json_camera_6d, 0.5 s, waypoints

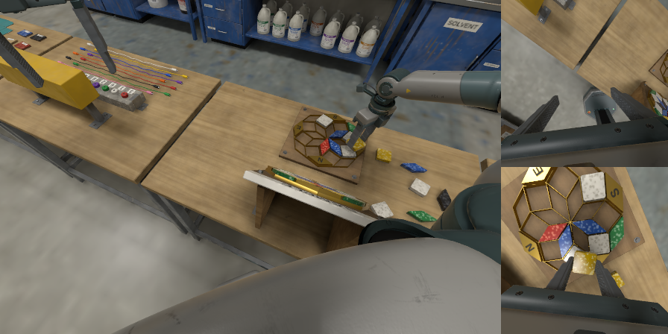R 416 -100 843, 0 54 84, 90 -37 23, 53. L -359 -193 440, 0 54 84, 94 -29 19, 128. Base. Head -20 57. Camera 735, 0 -54 -84
{"right": {"position": [0.416, -0.100, 0.843], "rotation": [-0.440, -0.755, 0.486, 0.898, -0.372, 0.234], "gripper": 0.053}, "left": {"position": [-0.359, -0.193, 0.440], "rotation": [-0.342, -0.788, 0.512, 0.940, -0.287, 0.187], "gripper": 0.128}, "base": [0.000, 0.000, 0.000], "head": [-0.349, 0.994]}

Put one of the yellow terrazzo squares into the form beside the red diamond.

{"right": {"position": [0.325, -0.063, 0.831], "rotation": [-0.671, -0.625, 0.398, 0.741, -0.565, 0.363], "gripper": 0.043}, "left": {"position": [-0.359, -0.193, 0.440], "rotation": [-0.342, -0.788, 0.512, 0.940, -0.287, 0.186], "gripper": 0.128}, "base": [0.000, 0.000, 0.000], "head": [-0.348, 0.993]}
